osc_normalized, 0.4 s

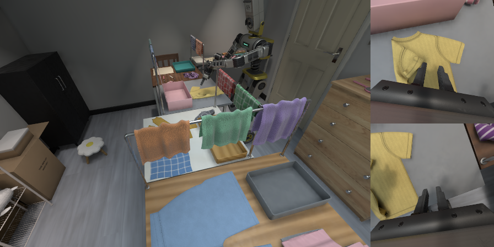R 402 -129 882, 31 -6 -95, -15 -99 1, 20. L 553 33 884, 38 -17 -91, -41 -91 0, 28. Base. Camera 975 1458 1583, -12 -76 -64, -98 20 -6

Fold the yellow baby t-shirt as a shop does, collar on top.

[-0.171, 0.205, -0.116, 0.006, 0.050, 0.161, 0.64, 0.131, -0.293, -0.114, -0.021, -0.004, -0.062, 0.49, 0.000, 0.000, 0.000]
